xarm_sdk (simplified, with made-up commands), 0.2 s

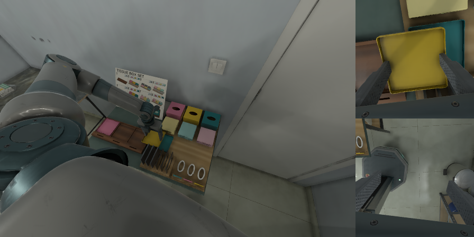R 352 -329 551, 0 0 -100, 0 -100 0, 128. L 393 386 70, 0 0 -100, 19 -98 0, 94. Base. Camera 117 38 838, 50 30 -81, 52 -86 0
right.set_servo_cartesian([351.6, -329.4, 550.7, 180.0, 0.2, 0.0])
right.set_gripper_position(850)
left.set_servo_cartesian([393.5, 385.9, 69.6, 179.9, -0.1, 11.2])
left.set_gripper_position(627)
base.move(0.0, 0.0, 0.0)

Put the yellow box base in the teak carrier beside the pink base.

right.set_servo_cartesian([351.4, -329.4, 550.8, 179.9, 0.1, 0.0])
left.set_servo_cartesian([374.0, 455.4, 69.8, 180.0, -0.1, 11.3])
left.set_gripper_position(661)
base.move(0.0, 0.1, 0.0)
